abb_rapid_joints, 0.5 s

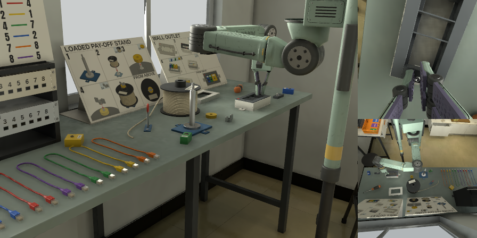R joints 6 94 89 115 86 89 150, 426 -400 54, 0 0 -100, 100 -1 0, 8. Torso joints 618. Base. Camera 94 1282 464, 37 -88 -31, -92 -39 1
MoveAbsJ [5.8,93.6,88.8,114.8,86.3,89.4,149.8], vmax, fine, tool0;
g_MoveTo 7.8;
Set_torso [618.4];
Set_base [0.0,0.0,0.0];

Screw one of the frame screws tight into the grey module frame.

MoveAbsJ [5.8,93.4,88.7,114.7,86.3,89.6,163.1], vmax, fine, tool0;
g_MoveTo 22.8;
Set_base [-0.1,0.2,0.0];
